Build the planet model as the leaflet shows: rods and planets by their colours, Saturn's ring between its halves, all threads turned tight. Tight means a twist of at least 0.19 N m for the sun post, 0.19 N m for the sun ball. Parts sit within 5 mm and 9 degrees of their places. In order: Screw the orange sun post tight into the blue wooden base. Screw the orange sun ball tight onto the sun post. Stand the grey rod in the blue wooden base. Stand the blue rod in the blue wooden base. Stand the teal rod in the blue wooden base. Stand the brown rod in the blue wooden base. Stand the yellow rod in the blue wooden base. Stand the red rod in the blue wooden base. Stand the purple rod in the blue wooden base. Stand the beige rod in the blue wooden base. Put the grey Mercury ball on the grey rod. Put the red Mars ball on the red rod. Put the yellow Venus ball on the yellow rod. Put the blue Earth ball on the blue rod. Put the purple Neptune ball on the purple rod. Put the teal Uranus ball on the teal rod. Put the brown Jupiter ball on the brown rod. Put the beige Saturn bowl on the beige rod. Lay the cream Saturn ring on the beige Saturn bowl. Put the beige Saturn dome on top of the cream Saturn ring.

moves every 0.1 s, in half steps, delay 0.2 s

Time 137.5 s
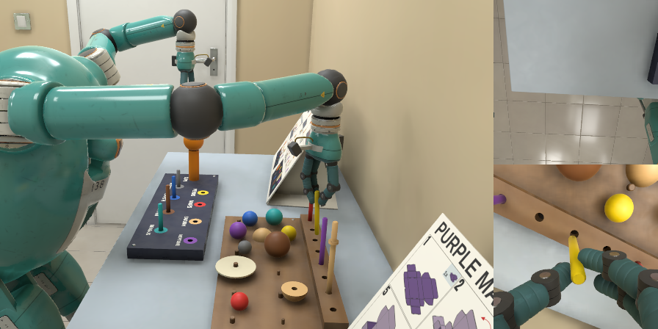C519 R543594484501600500451500587008t500491645i512510647m488522647e482540440 L456570625500600500499500400126t500575645i512426647m488426647e388532647

R415492584500510500500
R409500588500510502500
R409502588500510502500e503494525
R411504588500512500500e504492535
R411504590500512500500e503494543
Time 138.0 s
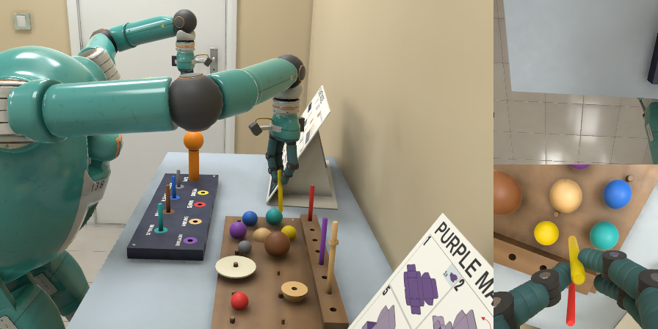C519 R522591504500600500458500591008t500491645i512510647m488522647e482536440 L456570625500600500499500400126t500575645i512426647m488426647e388532647

R411502590500512502500e502496553
R409502588502512502500e501498559
R411504588502512500500e498498564
R411506588500512500500e495498572
R413508584500510502500e491498575
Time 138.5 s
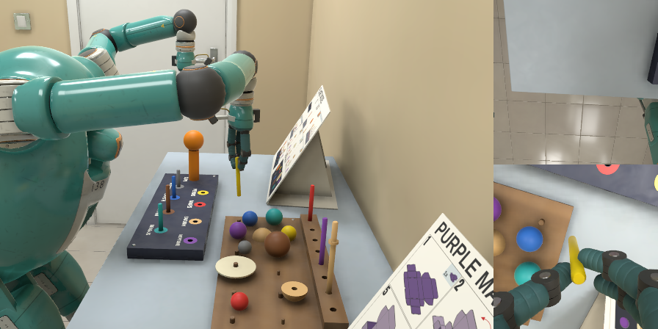C519 R495592530500600500469500595008t500491645i512510647m488522647e482534456 L456570625500600500499500400126t500575645i512426647m488426647e388532647

R420510579500508502500
R438516561502506500500
R459524539502504500500
R479514520
hold
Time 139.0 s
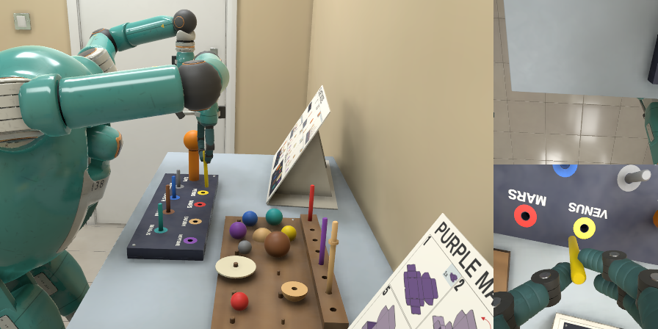C519 R477595547500600500475500597008t500491645i512510647m488522647e480535471 L456570625500600500499500400126t500575645i512426647m488426647e388531647

R500500500
hold
hold
R504504498504500502500
R506508499507500505500
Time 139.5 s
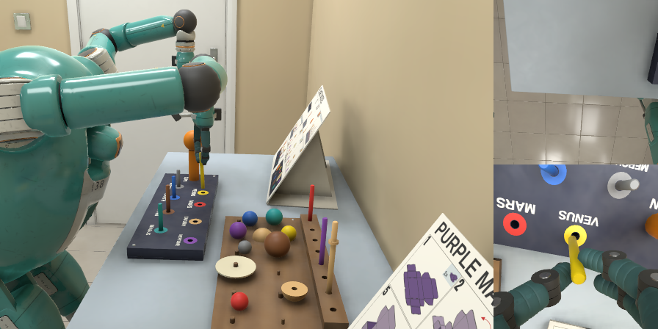C519 R476596548500600500476500597008t500491645i512510647m488522647e479536473 L456570625500600500499500400126t500575645i512426647m488426647e388532647

R506510497507500507500
R504512497507500507500
R502512498
R500512500
R500512500
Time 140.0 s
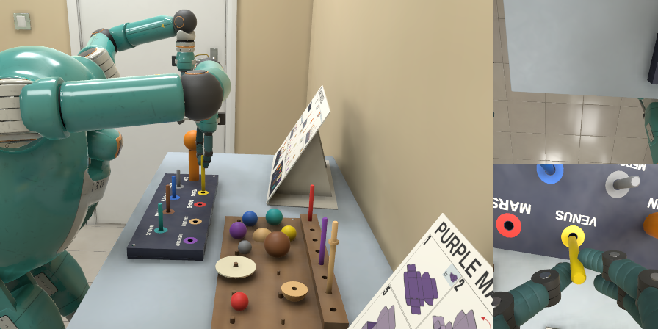C519 R477598548495600506476493597008t500491645i512510647m488522647e481539470 L456570625500600500499500400126t500575645i512426647m488426647e388532647

R500512500
R500512500
R500512500
R500512500
R500512500
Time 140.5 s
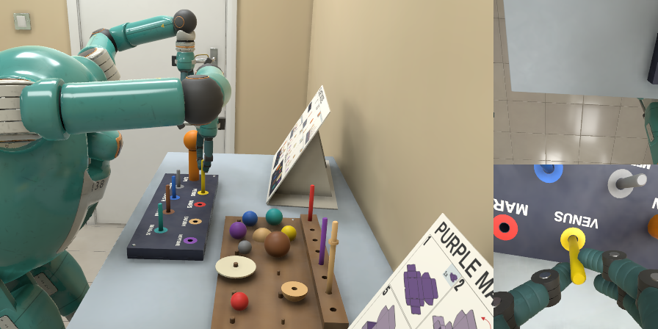C519 R477602548495600506476493597008t500491645i512510647m488522647e481542470 L456570625500600500499500400126t500575645i512426647m488426647e388532647

R500512500
R500510500
R500506500
hold
hold
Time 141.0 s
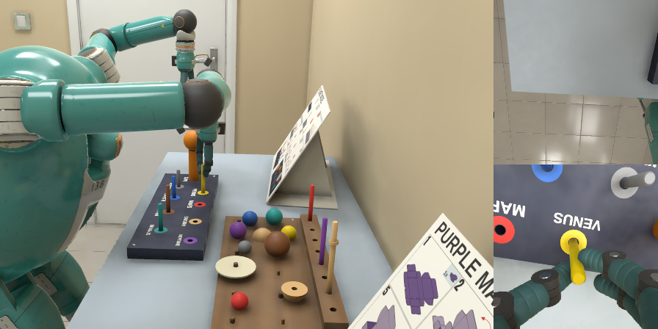C519 R477605548495600506476493597008t500491645i512510647m488522647e481543470 L456570625500600500499500400126t500575645i512426647m488426647e388532647

Rt500500501i500497499
Rt500500501i500499500
Rt500499500i500501500m500501500
R500500500t500499499i500502500m500502500
R500488500t500497499i500503500m500504500
R500474500t500496499i500504499m500505500
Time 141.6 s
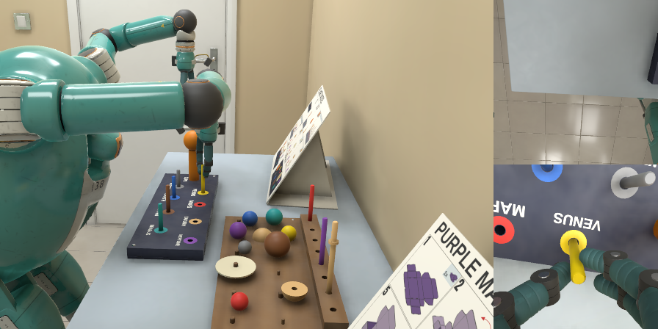C519 R477605548495600506476493597010t500490646i512511647m488522647e481543470 L456570625500600500499500400126t500575645i512426647m488426647e388532647

R500456500t500488500i500510499m500507500
R504446498m500504500
R528450483500498500500i500507500m500499500e502468486
R557462465498496500500m500496500
R583476448498496500500m500494500
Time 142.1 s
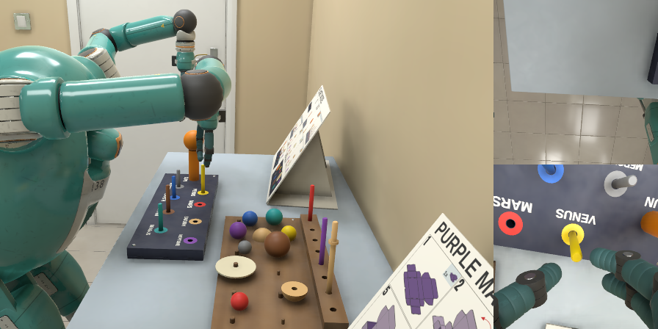C519 R478595548495600506476493597029t500479645i512520646m488529647e481539469 L456570625500600500499500400126t500575645i512426647m488426647e388532647

R598484441498494498500m500495500
R604494436496492498500
R604496436496490498500
R604496436496490498500e500494480
R604496436497490496500e499492488
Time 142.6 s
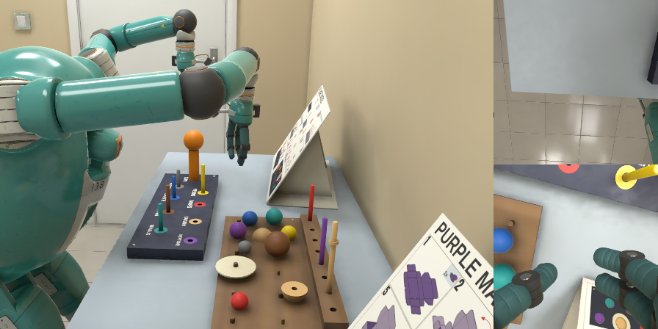C519 R505590531496600503469496595028t500477645i512522646m488522647e482536459 L456570625500600500499500400126t500575645i512426647m488426647e388532647

R604494438498490496500e500496498
R602498438498492498500e501500512
R600500442498492498500
R593504447496494498500
R572514458496496498500
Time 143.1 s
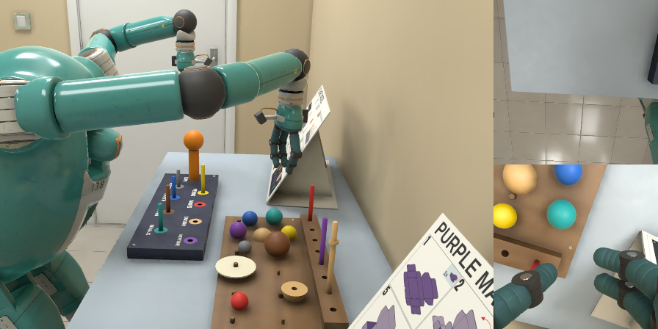C519 R530589516498600501462498593028t500477645i512522646m488522647e482535458 L456570625500600500499500400126t500575645i512426647m488426647e388532647

R548518472
R526514487500498496500
hold
hold
hold
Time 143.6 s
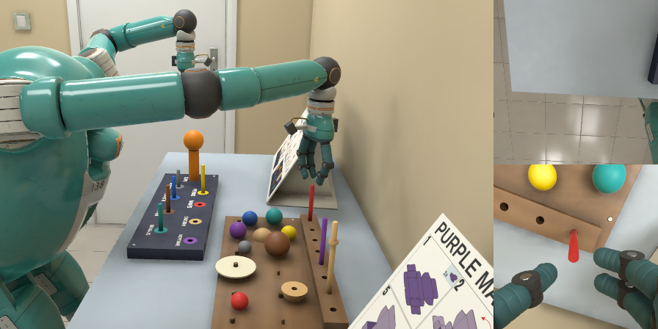C519 R544592508500600500459500591028t500477645i512522646m488522647e481538469 L456570625500600500499500400126t500575645i512426647m488426647e388532647

R500520500
R502540498
R502548498
R502540498498500500500
R500524500
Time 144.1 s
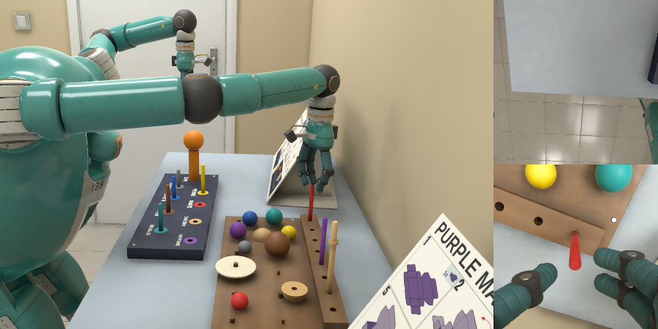C519 R545598508500600500459500591028t500477645i512522646m488522647e481541468 L456570625500600500499500400126t500575645i512426647m488426647e388532647

hold
R500500500
hold
Rt500506501i500496501
Rt500504502
